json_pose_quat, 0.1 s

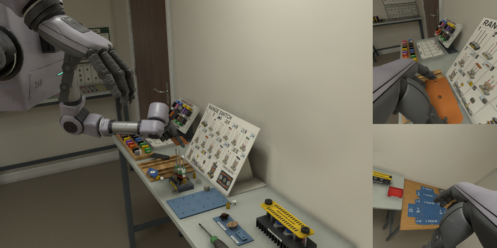R 325 -310 599, 0 0 -100, 100 0 0, 96, tips 15 -12 123, 26 105 124, 5 106 125, -16 106 122, -40 102 103. L 338 497 181, 45 21 -87, 51 -86 6, 60, tips 14 4 125, 25 -97 126, 5 -45 63, -12 -42 56, -28 -40 51. Base. Camera 554 -887 752, -12 94 -33, 99 11 -4
{"right": {"position": [0.325, -0.310, 0.599], "rotation": [0.000, -0.707, -0.707, 0.000], "gripper": 0.096, "thumb": [0.015, -0.012, 0.123], "index": [0.026, 0.105, 0.124], "middle": [0.005, 0.106, 0.125], "ring": [-0.016, 0.106, 0.122], "little": [-0.040, 0.102, 0.103]}, "left": {"position": [0.338, 0.497, 0.181], "rotation": [0.041, -0.929, -0.262, -0.256], "gripper": 0.060, "thumb": [0.014, 0.004, 0.125], "index": [0.025, -0.097, 0.126], "middle": [0.005, -0.045, 0.063], "ring": [-0.012, -0.042, 0.056], "little": [-0.028, -0.040, 0.051]}, "base": [0.000, 0.000, 0.000]}

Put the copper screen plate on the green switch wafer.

{"left": {"position": [0.325, 0.446, 0.185], "rotation": [0.051, -0.923, -0.286, -0.253], "gripper": 0.045, "thumb": [0.016, -0.012, 0.127], "index": [0.024, -0.080, 0.128], "little": [-0.027, -0.040, 0.051]}}
